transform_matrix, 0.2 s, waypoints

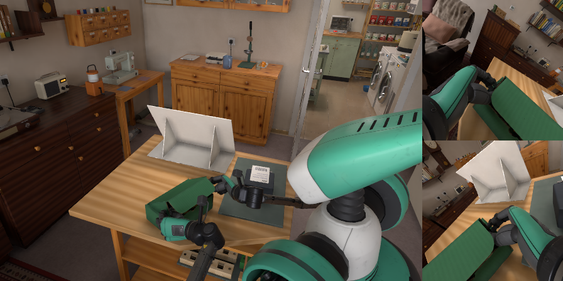R 547 -80 92, 73 53 -43, 59 -81 1, 5, tips 17 40 124, 25 61 127, 7 58 128, -10 43 56, -22 42 51. L 533 111 95, 77 -48 -42, -53 -85 0, 4, tips 17 -41 124, 24 -62 127, 7 -58 126, -10 -43 56, -22 -42 50. Base. Camera -40 539 791, 59 -64 -49, -72 -69 3
right matrix: 0.342 0.590 0.732 0.547 0.256 -0.808 0.531 -0.080 0.904 0.006 -0.427 0.092; gripper: 0.005; thumb: 0.017 0.040 0.124; index: 0.025 0.061 0.127; middle: 0.007 0.058 0.128; ring: -0.010 0.043 0.056; little: -0.022 0.042 0.051
left matrix: 0.353 -0.527 0.773 0.533 -0.222 -0.850 -0.478 0.111 0.909 -0.003 -0.417 0.095; gripper: 0.004; thumb: 0.017 -0.041 0.124; index: 0.024 -0.062 0.127; middle: 0.007 -0.058 0.126; ring: -0.010 -0.043 0.056; little: -0.022 -0.042 0.050
base: 0.000 0.000 0.000

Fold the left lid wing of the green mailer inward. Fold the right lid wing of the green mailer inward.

right matrix: 0.349 0.616 0.706 0.547 0.267 -0.787 0.556 -0.074 0.898 -0.006 -0.440 0.088; gripper: 0.000; thumb: 0.017 0.046 0.122; index: 0.024 0.057 0.126; middle: 0.007 0.054 0.127; ring: -0.010 0.042 0.056
left matrix: 0.364 -0.547 0.754 0.534 -0.232 -0.837 -0.496 0.107 0.902 0.006 -0.431 0.090; gripper: 0.000; thumb: 0.019 -0.064 0.113; index: 0.021 -0.045 0.122; middle: 0.006 -0.046 0.121; ring: -0.010 -0.044 0.055
